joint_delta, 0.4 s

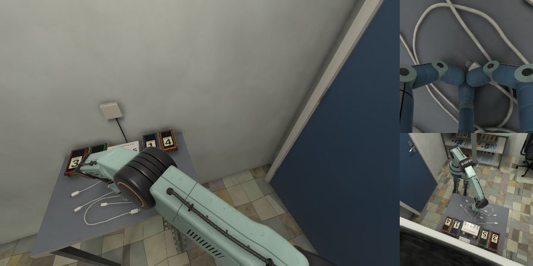R joints -42 62 57 -22 72 -35, 466 352 10, -1 -38 -93, 4 92 -38, 3, tips 0 -11 130, 8 4 129, -8 4 129. Torso joints 279. Base. Camera 50 184 713, 68 -23 -70, -32 -95 0

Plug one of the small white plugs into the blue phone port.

R502469566516432493508t500498503i505503504m496502503 B500500500
